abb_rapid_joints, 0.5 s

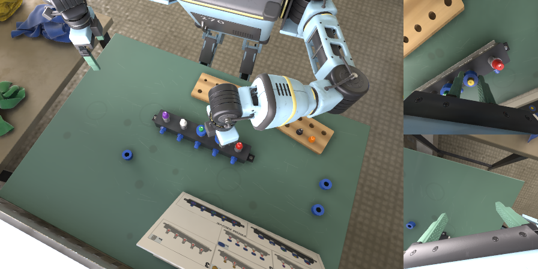R joints 157 68 -99 117 -69 103 -60, 420 -334 992, 0 0 -100, -93 -37 0, 110. L joints 130 26 -83 89 95 -100 -167, 550 114 921, 0 1 -100, 78 63 1, 30. Torso joints 304. Base. Camera 819 156 1628, -34 -13 -93, -32 95 -1
T_ROB_R: MoveAbsJ [157.1,67.6,-99.5,117.3,-68.7,103.0,-60.3], vmax, fine, tool0;
T_ROB_R: g_MoveTo 110.0;
T_ROB_L: MoveAbsJ [129.6,26.1,-83.0,89.4,95.1,-100.0,-167.1], vmax, fine, tool0;
T_ROB_L: g_MoveTo 30.5;
Set_torso [304.1];
Set_base [0.0,0.0,0.0];

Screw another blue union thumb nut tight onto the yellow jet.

T_ROB_L: MoveAbsJ [130.3,26.0,-83.7,89.2,95.6,-99.5,-160.6], vmax, fine, tool0;
T_ROB_L: g_MoveTo 41.5;
